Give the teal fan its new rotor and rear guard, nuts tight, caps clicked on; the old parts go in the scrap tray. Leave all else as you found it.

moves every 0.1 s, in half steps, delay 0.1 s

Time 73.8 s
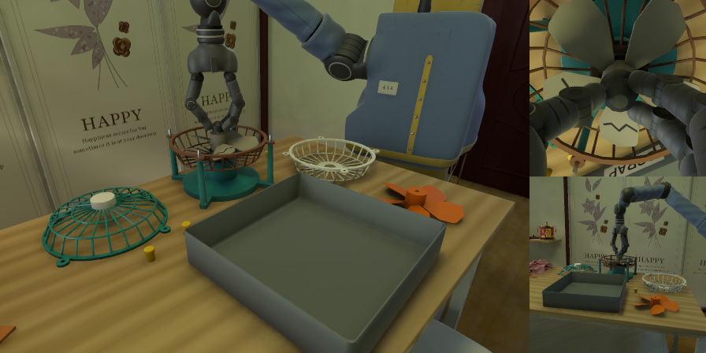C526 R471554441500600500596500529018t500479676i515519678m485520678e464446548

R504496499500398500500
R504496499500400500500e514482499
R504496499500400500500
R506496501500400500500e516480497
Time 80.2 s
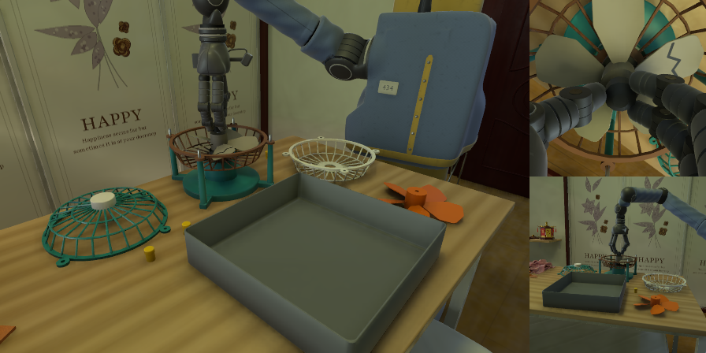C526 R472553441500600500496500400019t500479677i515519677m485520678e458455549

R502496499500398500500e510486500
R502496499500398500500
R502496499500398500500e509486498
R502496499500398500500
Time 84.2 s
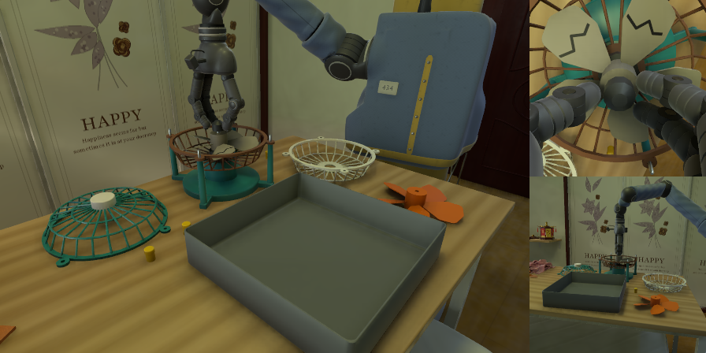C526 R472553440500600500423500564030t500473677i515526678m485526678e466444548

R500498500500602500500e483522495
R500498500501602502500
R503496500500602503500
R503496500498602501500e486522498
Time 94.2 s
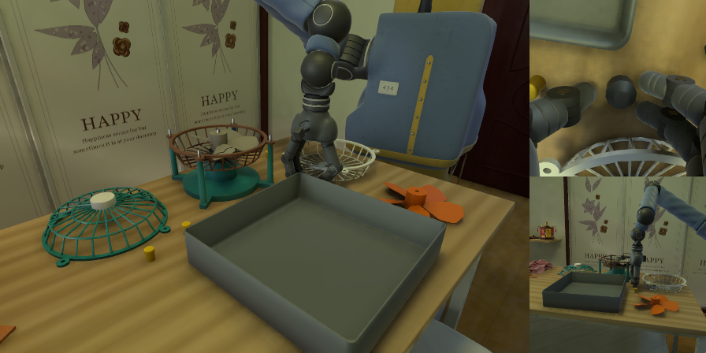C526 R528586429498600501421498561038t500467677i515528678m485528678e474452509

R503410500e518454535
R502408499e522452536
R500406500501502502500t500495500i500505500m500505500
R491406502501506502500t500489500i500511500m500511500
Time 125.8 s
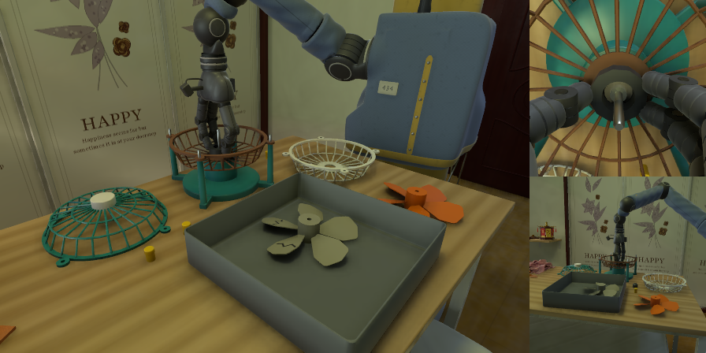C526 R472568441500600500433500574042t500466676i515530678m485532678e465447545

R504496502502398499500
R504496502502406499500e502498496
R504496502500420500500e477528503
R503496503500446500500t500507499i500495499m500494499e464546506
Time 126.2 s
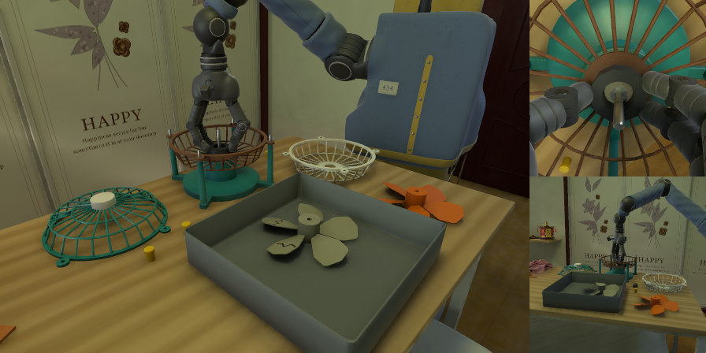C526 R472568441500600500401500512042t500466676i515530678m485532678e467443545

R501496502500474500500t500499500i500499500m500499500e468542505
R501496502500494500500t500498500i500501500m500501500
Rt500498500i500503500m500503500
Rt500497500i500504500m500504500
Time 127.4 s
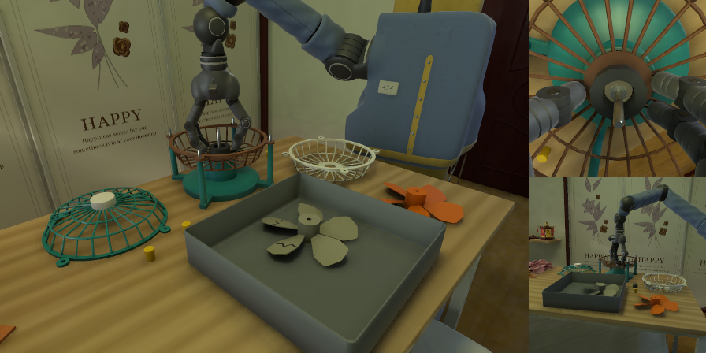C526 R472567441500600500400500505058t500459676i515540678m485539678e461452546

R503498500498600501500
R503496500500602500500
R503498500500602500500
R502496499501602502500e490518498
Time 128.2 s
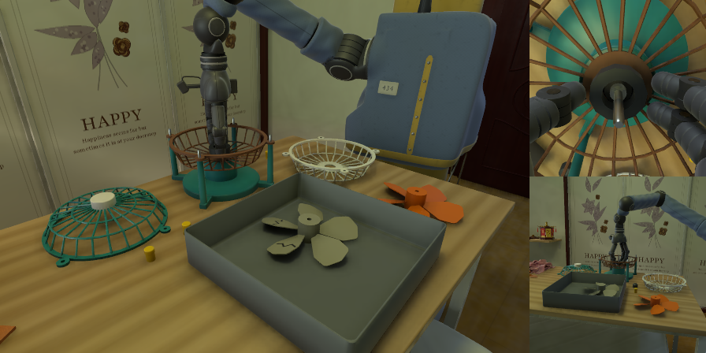C526 R472567441500600500490500600058t500459676i515540678m485539678e455461546

R503498500501602502500e490516498
R503498500500602500500
R503496500500602500500e492516496
R501496502500602500500
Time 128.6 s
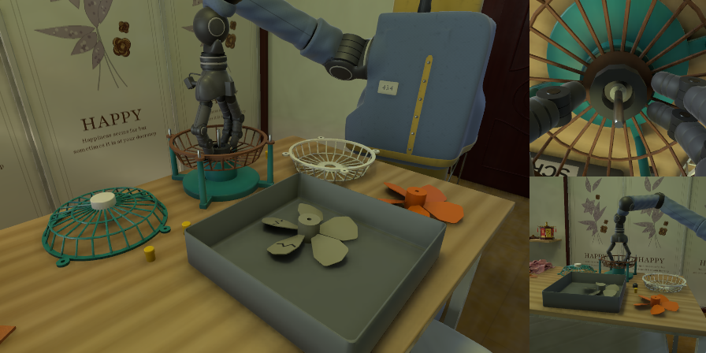C526 R472567441500600500559500580058t500459676i515540678m485539678e453464546

R503496500500600500500
R503498500501598502500e492516499
R503498500501596502500
R504496502500594500500e500500500
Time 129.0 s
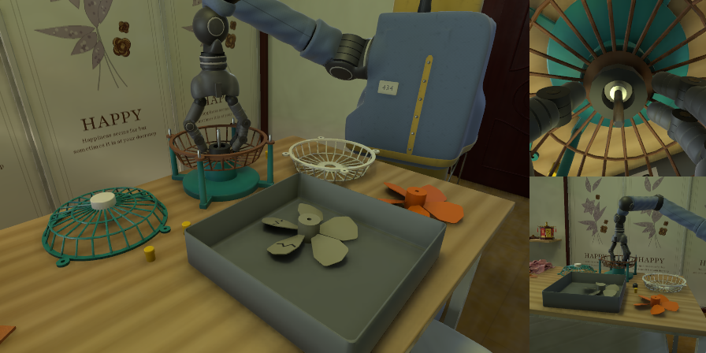C526 R472567441500600500598500521058t500459676i515540678m485539678e452467546

R504498502498598501500
R504496502498600501500e497506503
R503498500500598500500e506490498
R503498500500594500500e510482500
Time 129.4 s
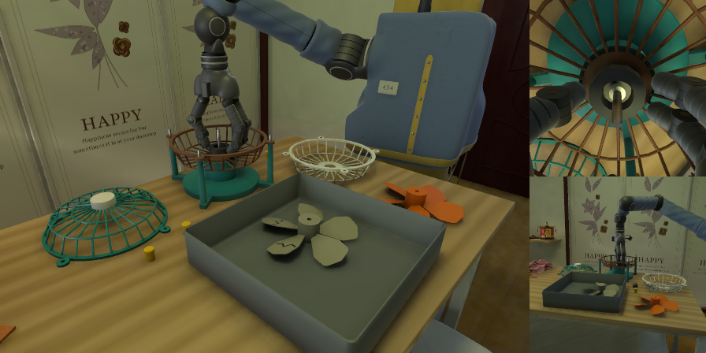C526 R472567441500600500588500453058t500459676i515540678m485539678e451468546

R503496500500596500500
R503496500500598500500e493514501
R501498502500598500500t500505500i500495500m500495500
R503496500500596500500e493514498
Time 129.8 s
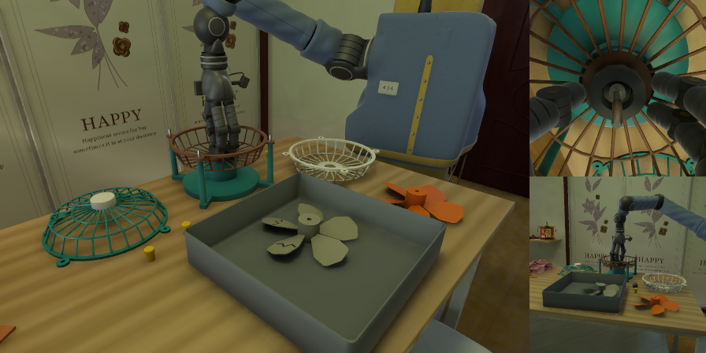C526 R472567441500600500537500407058t500459676i515540678m485539678e452466546

R503496500498592501500t500505500m500495500e499502498
R504496499500580503500t500505500i500495500m500495500
R506496501500564500500t500500501i500495500m500495500e499502498
R503498500500538500500t500499500i500495500m500495500
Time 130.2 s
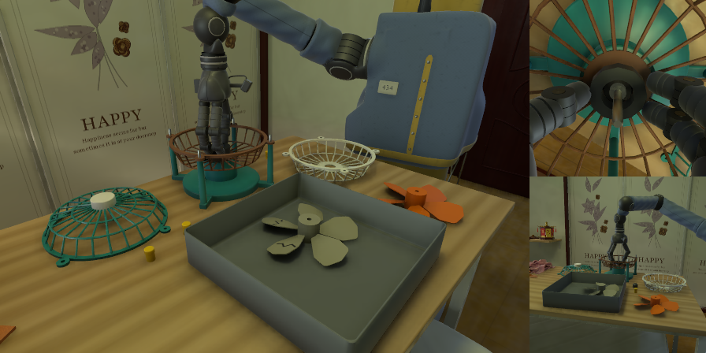C526 R472567441499600500473500404048t500464677i515535678m485534678e452467546

Rt500499500i500495500m500499500
Rt500505499i500499500m500498500
R503496500500496500500t500512498i500496499m500495499
R504496502500476500500t500516496i500492498m500491498
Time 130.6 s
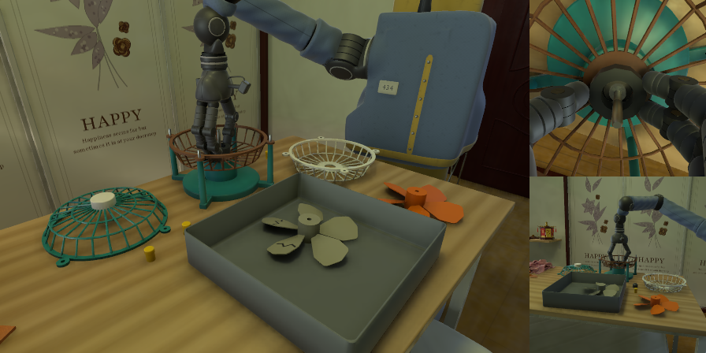C526 R472567441500600500458500409046t500463677i515531678m485531678e452467546

R503496500500450500500t500516495i500491497m500490497
R503496500500424500500t500516496i500489497m500489497e504494502
R503496500500408500500
R503496500500400500500e507488499
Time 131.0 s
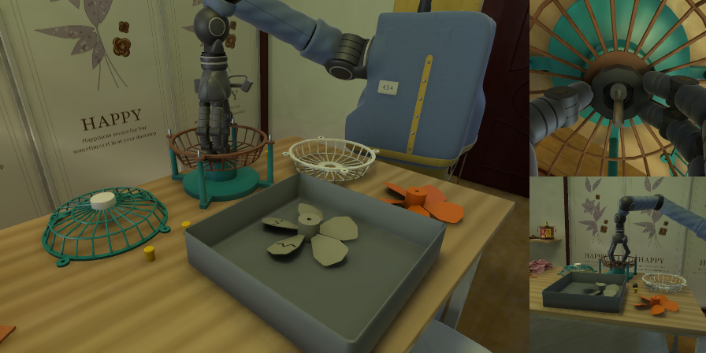C526 R472567441500600500488500401043t500466677i515531678m485531678e452466546

R503496500500398500500
R503494500500398500500e507486499
R503496500500400500500
R503496500500400500500e509486498
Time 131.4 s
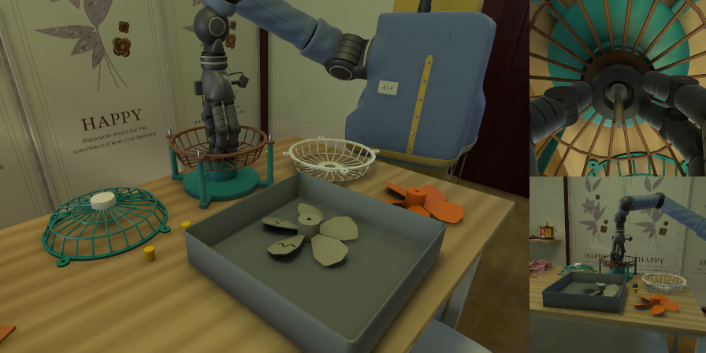C526 R472567441500600500557500418043t500466677i515531678m485531678e454463547

R503494500500400500500
R503494500500400500500e509486495
R503494500500398500500
R504494499500398500500e510484497
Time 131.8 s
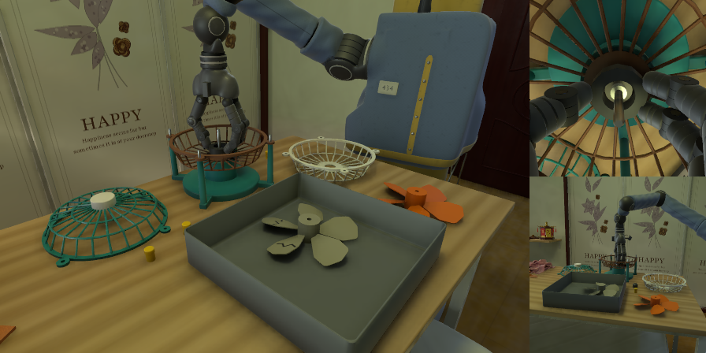C526 R472567441500600500597500476043t500466677i515531678m485531678e456459547

R504494499500400500500
R503494500500400500500e510484497
R503494500500400500500
R503494500500400500500e512484496
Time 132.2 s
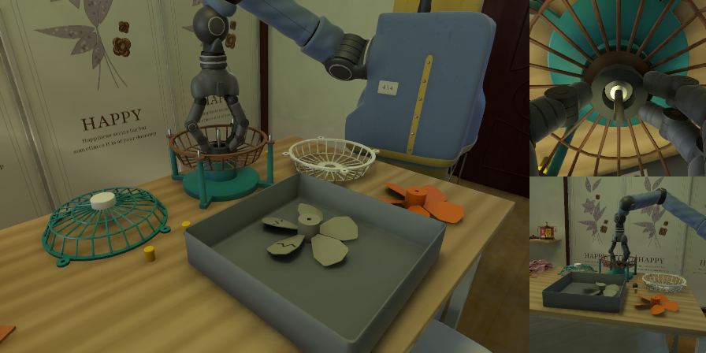C526 R471567441500600500589500547043t500466677i515531678m485531678e458456547

R503494500500400500500
R504494502500398500500
R504494502500398500500e512482496
R504494502502400499500
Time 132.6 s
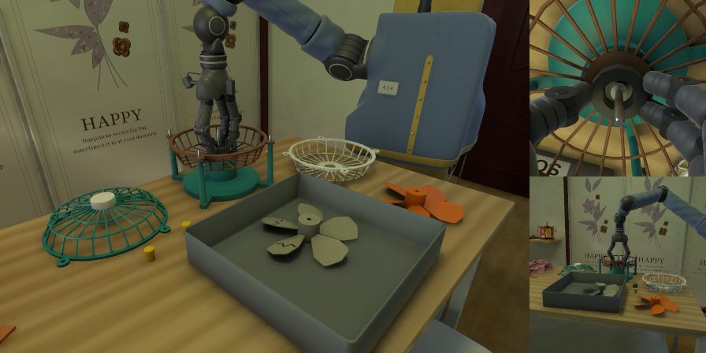C526 R472567441500600500535500594043t500466677i515531678m485531678e460452546

R504494502500400500500e516478495
R503494500500400500500
R503494500500400500500
R503496500500400500500e515484493
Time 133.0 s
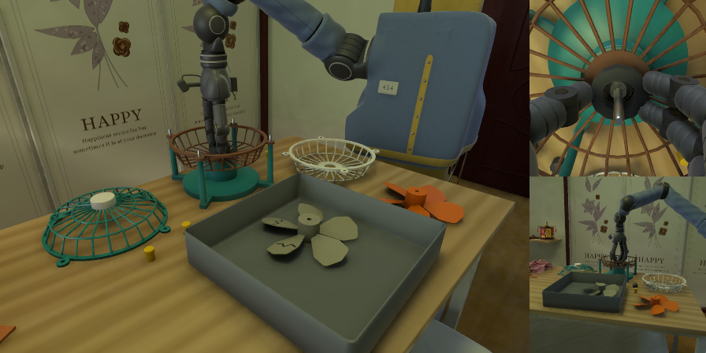C526 R472566441500600500464500593043t500466677i515531678m485531678e464447546

R503496500500400500500
R504496502500400500500
R503496500500410500500e497504500
R503496500500424500500e473534501
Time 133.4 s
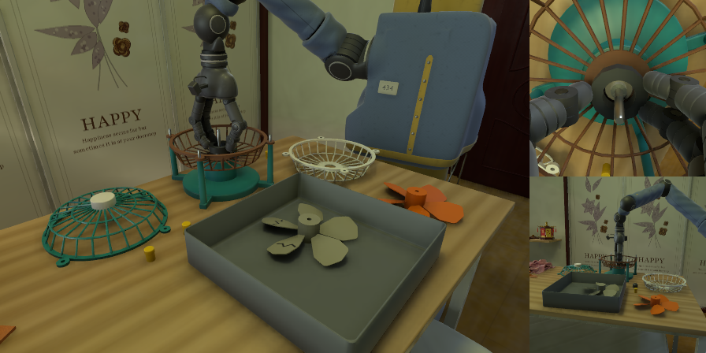C526 R472566441500600500412500547043t500466677i515531678m485531678e467443545

R501498502500452500500e467542504
R501498502500480500500
hold
hold
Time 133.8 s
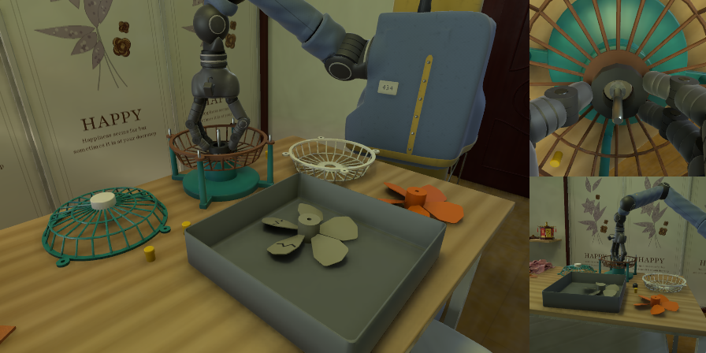C526 R472566441500600500401500511042t500466677i515531678m485530678e463448546

R503470500
R502446499
R503428500
R506428501
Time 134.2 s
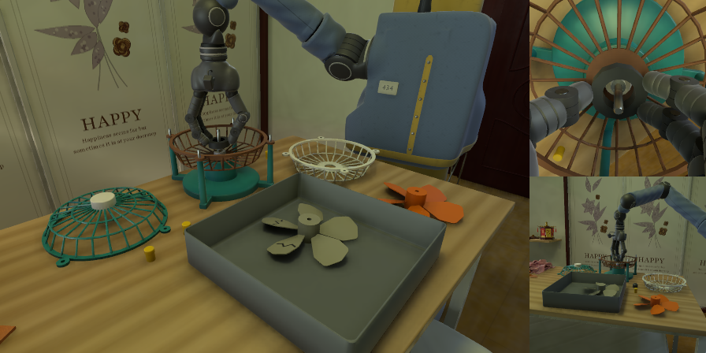C526 R472561441500600500401500511042t500466677i515531678m485530678e465446547

R516436497500504500500
R529452495502508499500
R552474491503516500500
R572492488501522502500e513490474
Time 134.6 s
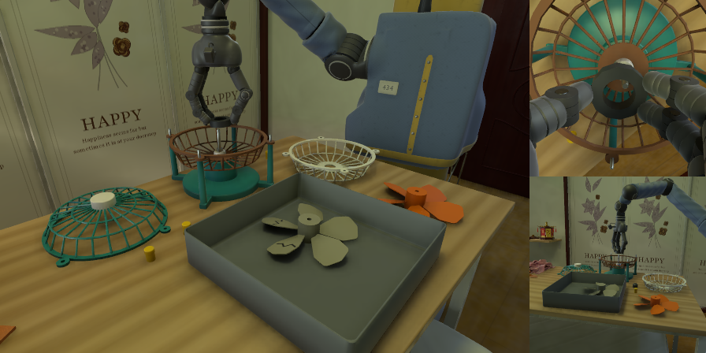C526 R475549440500600500401500514042t500466677i515531678m485530678e468441549

R597504484501528502500e512494467
R613504481500534500500e512498457
R622506479500536500500e514500450
R622508479500536500500e515500445
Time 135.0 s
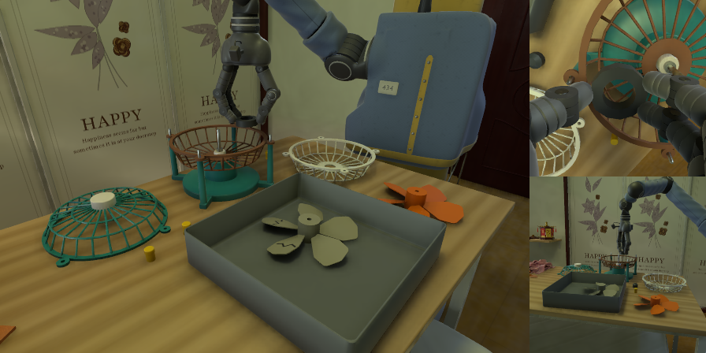C526 R493549437499600501406499533042t500466677i515531678m485530678e472438542

R623512481500536500500e516502441
R622514479500536500500e520504435
R622520479500536500500e520508430
R621524478500536497500e522510426
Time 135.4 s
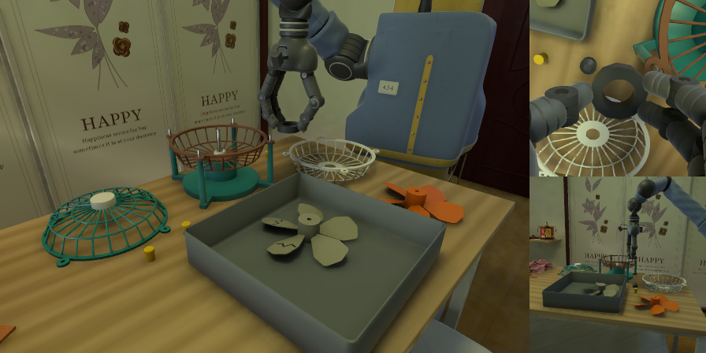C526 R518551432498600501417497556042t500466677i515531678m485530678e477437529

R619528479500536497500
R617530480502536499500
R620532480500536500500
R620530480499534498500e538518416
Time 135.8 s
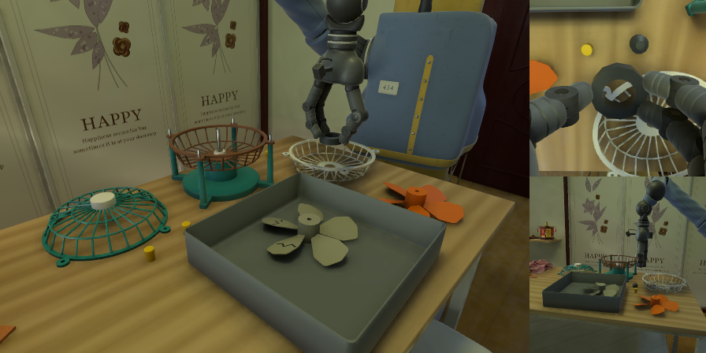C526 R542557428498600503435497576042t500466677i515531678m485530678e483439512

R619528479499534498500e542518418
R617528480500536497500e546522417
R617530480502536499500
R617530480500536500500
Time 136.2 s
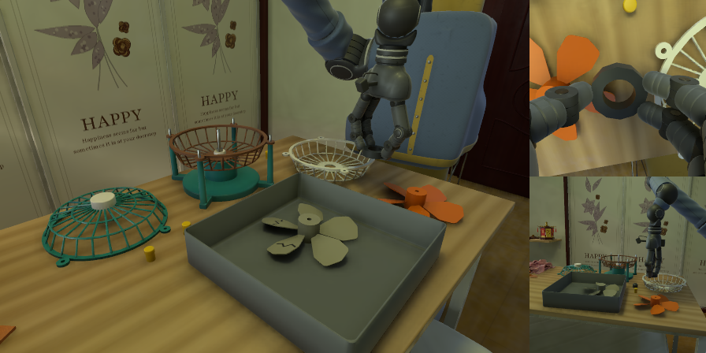C526 R566564423499600503456497590042t500466677i515531678m485530678e494441494

R619530479500536500500
R617530480499534498500e561530420
R617530480499534498500e567530423
R617530480500536500500e571534425
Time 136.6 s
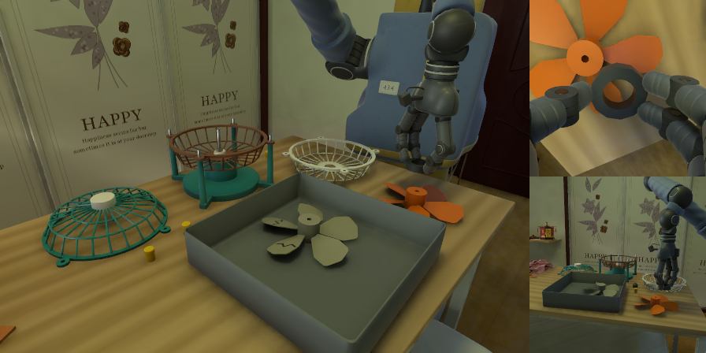C526 R591571418499600504480496598042t500466677i515531678m485530678e507447476

R617532480502536499500e574540425
R610536481502534499500
R587544487499526498500
R558556492499516498500
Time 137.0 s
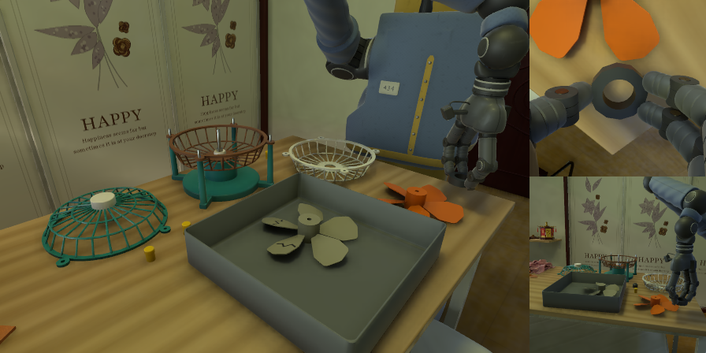C526 R614578414500600505506495600042t500466677i515531678m485530678e524454460

R527550496499508498500
R508540501
R501520502
R500506503t500511497i500491498m500492498
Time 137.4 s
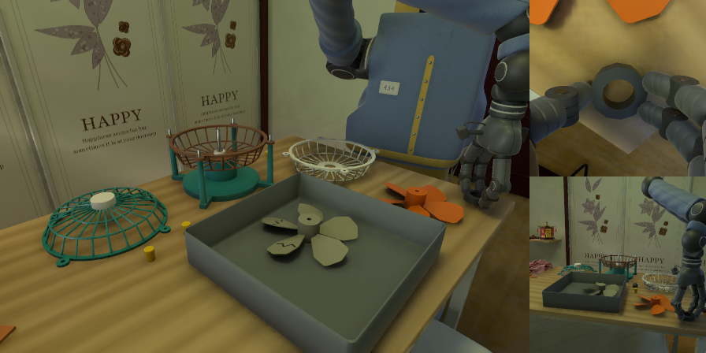C526 R622588413501600505514495599042t500466677i515531678m485530678e529462452

Rt500504499i500497499m500497499
Rt500499500i500501500m500501500
Rt500498500i500502500m500502500
Rt500497500i500503500m500503500
Rt500496500i500504500m500504500
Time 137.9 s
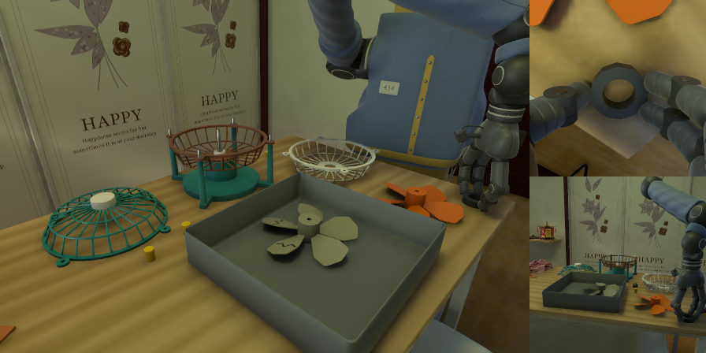C526 R622589413501600504514495599046t500464677i515533678m485532678e529462452

Rt500492500i500508500m500509500
Rt500494500
hold
Rt500499500i500502500
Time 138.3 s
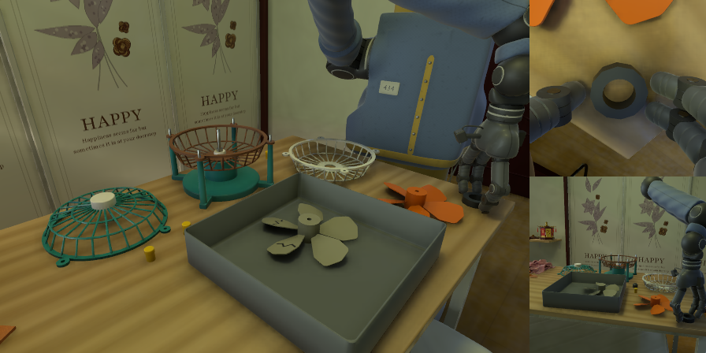C526 R622589413501600504514495599059t500458677i515540678m485539678e529463452

hold
hold
R498474501
R493452503t500505500i500496500m500496500e492468522
R474446513t500512500i500488500m500488500
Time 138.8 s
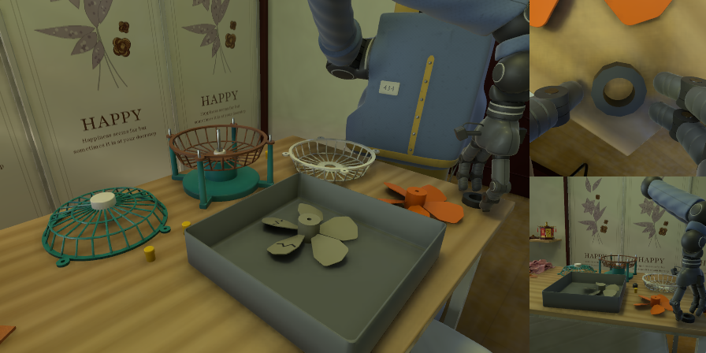C526 R621586413501600504514495599062t500457677i515541678m485541678e528462453

R454456522500502500500t500504499i500497500m500497500
R424462530t500503500i500498500m500498500
R405466538503502500500t500501500i500499500m500499500
R396470543t500507499i500494499m500494499e411480571
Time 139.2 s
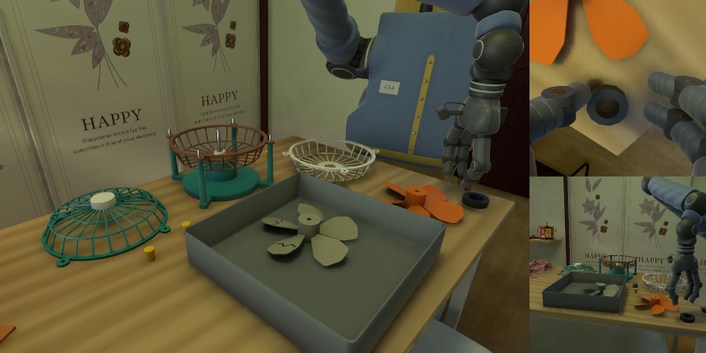C526 R609577418502600504515496599049t500464677i515536678m485535678e519455461

R393470542t500503500i500497500m500497500
R391468544t500502500
R391470544503502500500t500506498i500495499m500495499
R391472544t500502500i500499500m500499500e424486587
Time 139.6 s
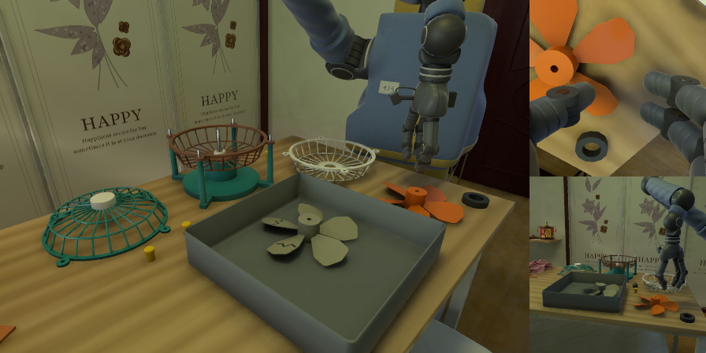C526 R587571427502600505515495599042t500468676i515532678m485532678e500451478

R393470542503502503500t500506499i500495499m500495499
R394468544503502503500t500500501i500499500m500499500
R394470544t500498501i500500501m500500501
R390470542t500496501e439496600
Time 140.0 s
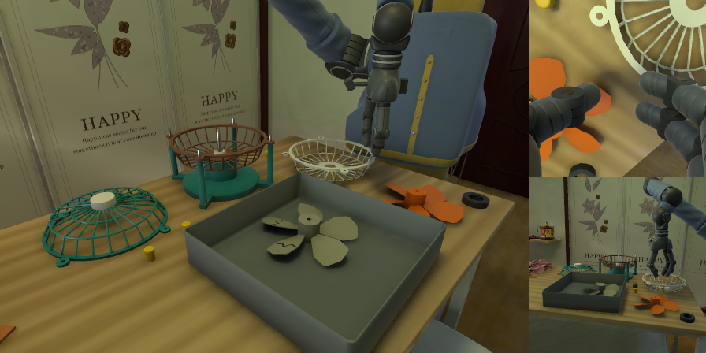C526 R564565436502600506517494598033t500472676i515528677m485528677e484449497

R391470544504502502500e448494601
R393468542e452498600
R393468542e455502598
R393468542e460504597
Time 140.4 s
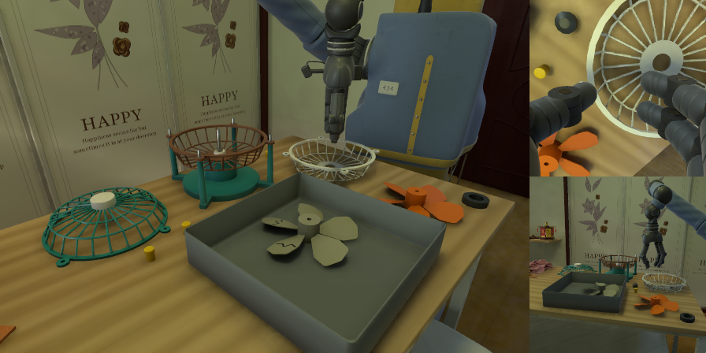C526 R541559446502600507517493598038t500469677i515530678m485530678e471448519

R393470542503502503500e464506593
R392470541e469508592
R390470542503502503500e473510588
R391476544e474514583
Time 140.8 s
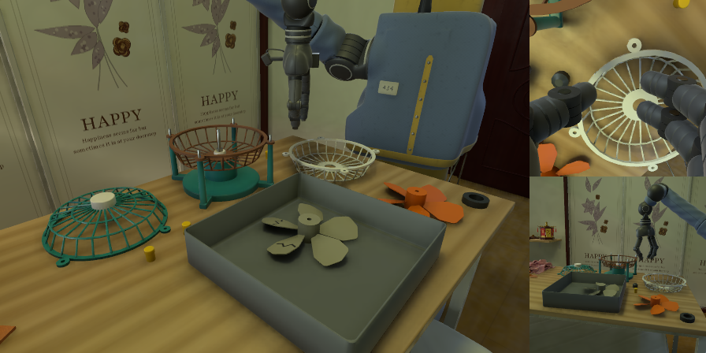C526 R518554455503600507518492598038t500469677i515530678m485530678e463450540

R390484542503502503500e475518577
R389490543e479520573
R390494542503502503500e491508572
R402496538e509484562
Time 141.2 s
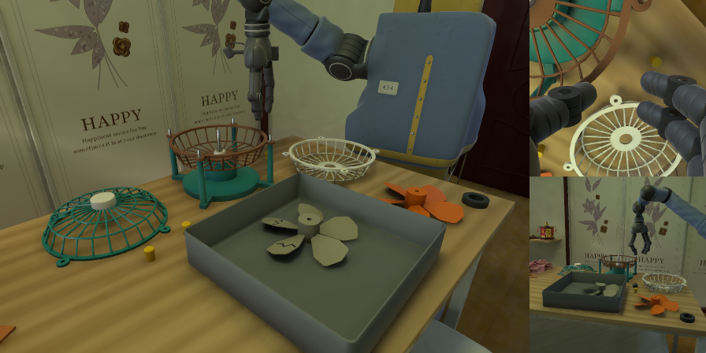C526 R494551464503600508519491598038t500469677i515530678m485530678e458453558

R420496531e522464549
R445502521e523464532
R467506514e513482516
R485506504
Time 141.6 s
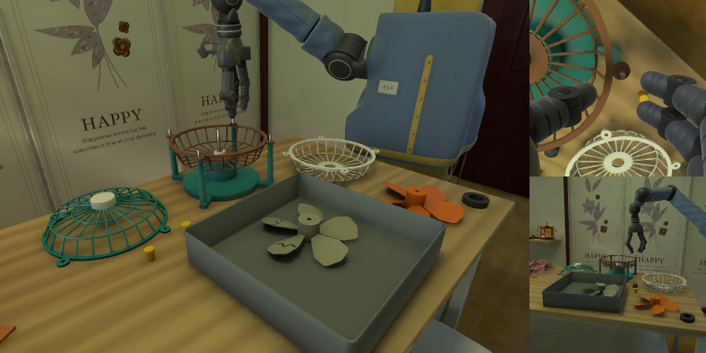C526 R479552470503600509520491598038t500469677i515530678m485530678e461448569

R496500501
hold
hold
hold
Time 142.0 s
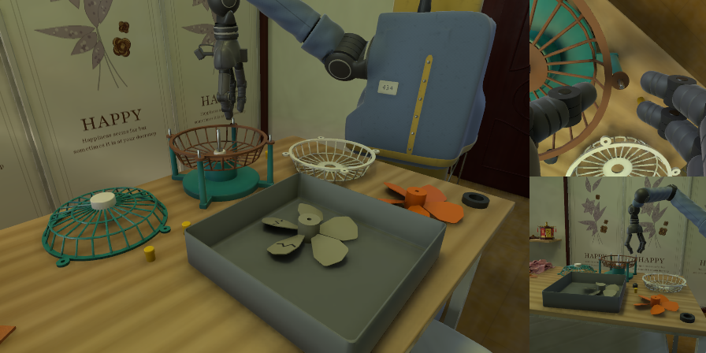C526 R478553471502600509520491598038t500469677i515530678m485530678e462448570

hold
hold
R504496499
hold
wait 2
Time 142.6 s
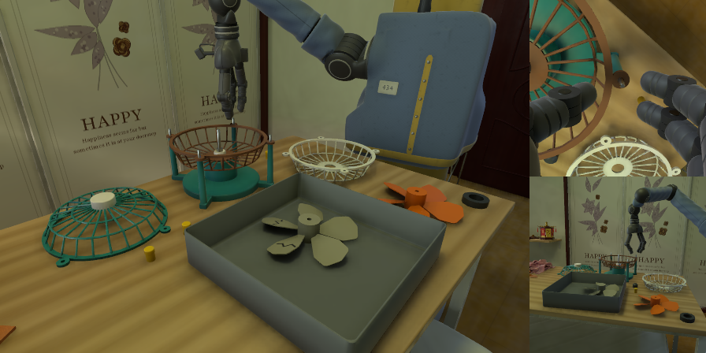C526 R478552470502600509520491598038t500469677i515530678m485530678e462448569

R502514499502500499500
R500530497
R499536498
R500532500
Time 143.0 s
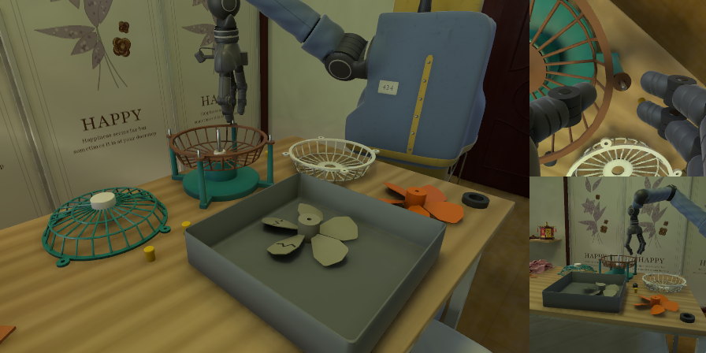C526 R478556470502599510520490598038t500469677i515530678m485530678e461449568

R503526500
R504522502
R503512500
hold
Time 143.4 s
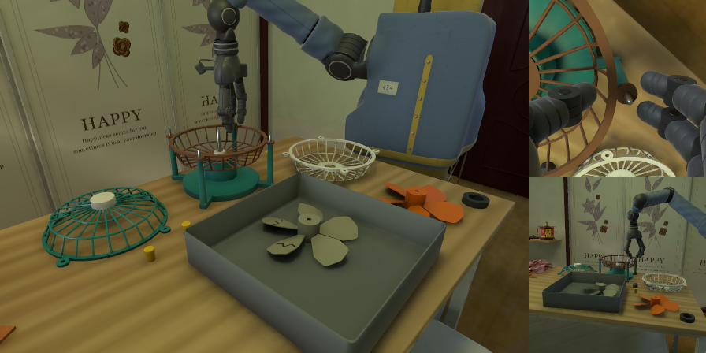C526 R478562470502599510520490598038t500469677i515530678m485530678e459452567

hold
Rt500504500i500495500m500495500
Rt500505500i500494500m500494500
Rt500505500i500494500m500494500
Rt500505500i500494500m500494500
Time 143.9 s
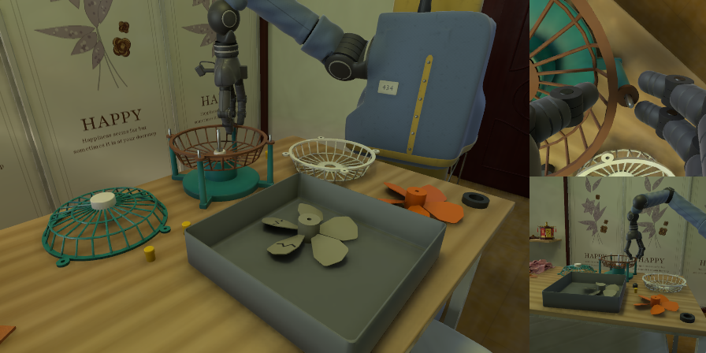C526 R477563470502600510520490598032t500472677i515526678m485526678e458453567

Rt500505500i500494500m500494500
Rt500505500i500494500m500494500
Rt500505500i500499499m500499499
Rt500505500i500500499m500500499
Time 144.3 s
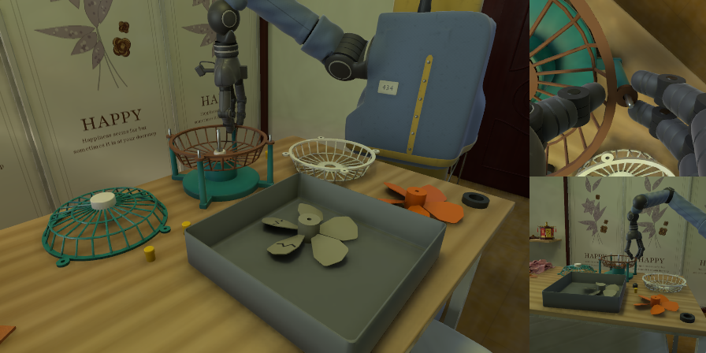C526 R477563470502600510520490598020t500478676i515521679m485521679e458453567

Rt500505500
Rt500504498i500494498m500494498
Rt500515493i500484495m500484495
Rt500525486i500476490m500476490
Rt500529484i500475489m500476489
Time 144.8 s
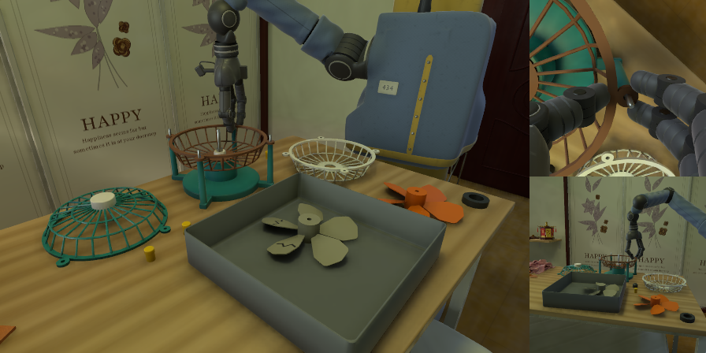C526 R477563470502600510520490598014t500483676i515519678m485519678e458453567

Ri500477490m500477490
hold
hold
hold
R503496500
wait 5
R503494500497500503500
